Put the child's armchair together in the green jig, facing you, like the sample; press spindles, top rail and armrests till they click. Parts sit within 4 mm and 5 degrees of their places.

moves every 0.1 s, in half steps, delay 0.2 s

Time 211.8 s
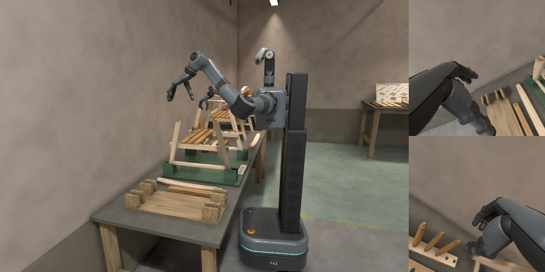C516 R495600808500600500406500534034t517521623i526572624m506572625r485572621e587578750 L468544573501600500599499484096t517513622i529394623m506393625r482393621e540548512

Re521452512
hold
hold
hold
hold
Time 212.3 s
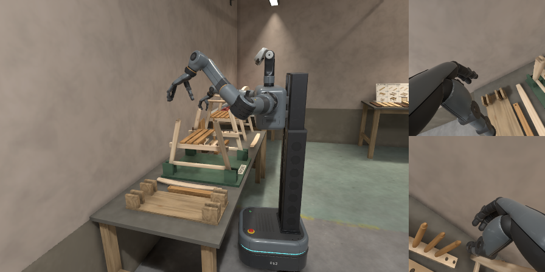C516 R495600808500600501406500534034t517521623i526572624m506572625r485572621e594565754 L468544573501600500599499484096t517513622i529394623m506393625r482393621e540548512

R516510506498504499500
R534520513498508499500
R550530521498510499500
R560536525498512499500
R566542527498514499500
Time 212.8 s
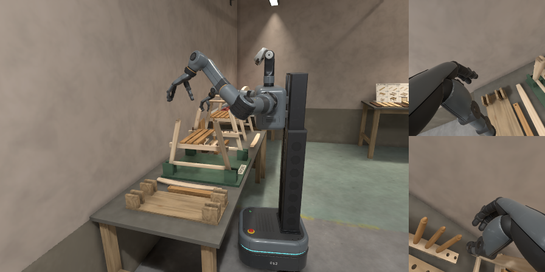C516 R500603809500600500407500538034t517521623i526572624m506572625r485572621e597565754 L467544573501600500599499484096t517513622i529394623m506393625r482393621e540548512

R568544528498514499500
R559538523498512499500
R547530519498510499500
R526516509501506498500
R509504502
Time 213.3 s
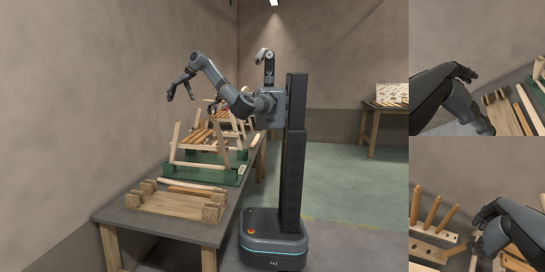C516 R517614816501600498413502549034t517521623i526572624m506572625r485572621e609567753 L468544573501600500599499484096t517513622i529394623m506393625r482393621e540548513

hold
hold
R499516502e497500500
R497534500e496508499
R498546499e497516497
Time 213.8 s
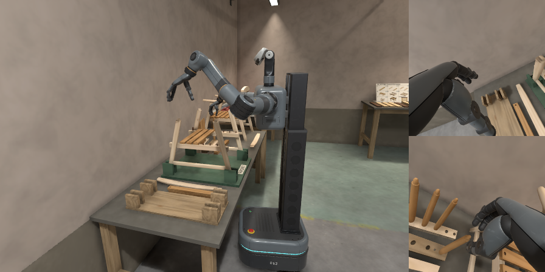C516 R519615817501600499414502550034t517521623i526572624m506572625r485572621e612568753 L467544573501600500599499484096t517513622i529394623m506393625r482393621e540548512

R500548500499500502500
R500544500
R500536500
R501522498
R500506500
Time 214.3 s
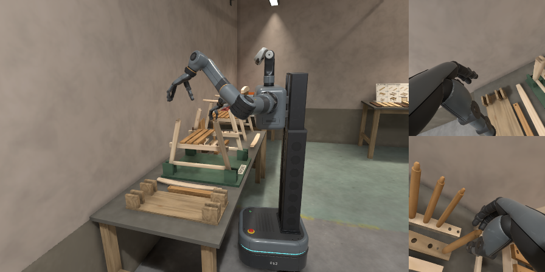C516 R519627817501600498413502550034t517521623i526572624m506572625r485572621e611572752 L468544573501600500599499484096t517513622i529394623m506393625r482393621e540548512

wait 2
Rt500505500i500496500m500495500r500495500
hold
Rm500495500r500495500
Rt500504500i500497500m500494500r500495500
Rt500504500i500497500m500495500r500495500
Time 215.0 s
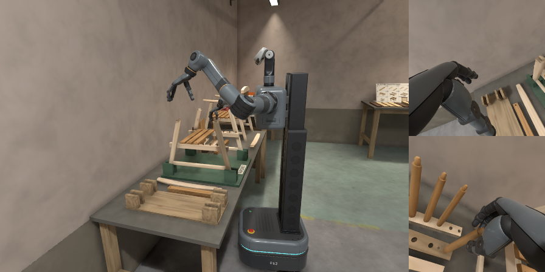C516 R519628817501600498413502550028t517524623i526569624m506569625r485569621e610573752 L468544573501600500599499484096t517513622i529394623m506393625r482393621e540548512

Ri500497500m500494499r500495500
Rt500504500i500497500m500494499r500495500
Rt500504500i500497500m500495500r500495500
Rt500504500i500497500m500496500r500495500
Rt500504500i500496500
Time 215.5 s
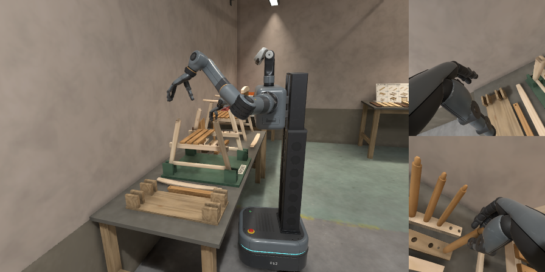C516 R519628817501600498413502550017t517529623i525565624m506561624r486562621e610573752 L468544573501600500599499484096t517513622i529394623m506393625r482393621e540548512

Rt500504500
Rt500499500i500496500m500501500
Rt500506498i500498499m500498499r500498500
Rt502516494i499493497m500495498
Rt503525490i499489495m500493497
